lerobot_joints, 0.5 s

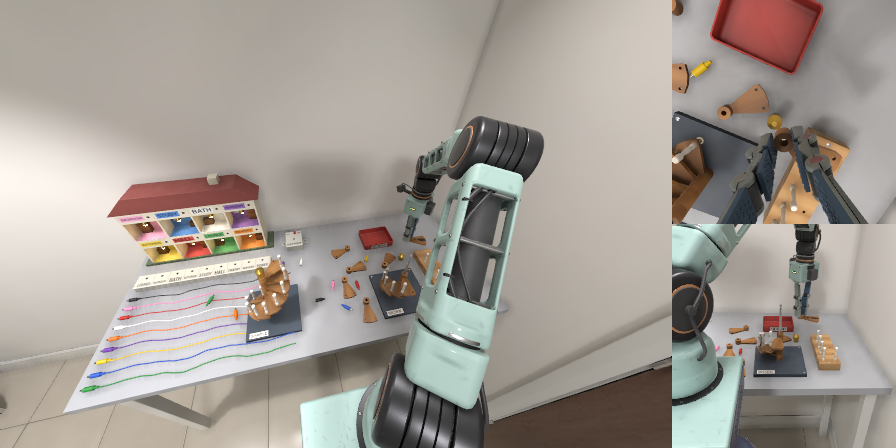R joints 37 47 14 80 -12 55 -60, 540 -278 128, -1 1 -100, 64 -77 -1, 20. Torso joints 385. Base. Camera 2 118 728, 73 -15 -67, -21 -98 0
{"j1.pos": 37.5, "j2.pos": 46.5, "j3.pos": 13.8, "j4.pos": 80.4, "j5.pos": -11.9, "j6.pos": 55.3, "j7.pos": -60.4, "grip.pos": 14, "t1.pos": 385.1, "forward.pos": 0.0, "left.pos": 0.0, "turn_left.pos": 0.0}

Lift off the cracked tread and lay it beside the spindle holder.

{"j1.pos": 37.6, "j2.pos": 59.2, "j3.pos": 16.1, "j4.pos": 69.8, "j5.pos": -17.4, "j6.pos": 53.5, "j7.pos": -76.1, "grip.pos": 0, "t1.pos": 385.1, "forward.pos": -0.2, "left.pos": 0.0, "turn_left.pos": 0.0}
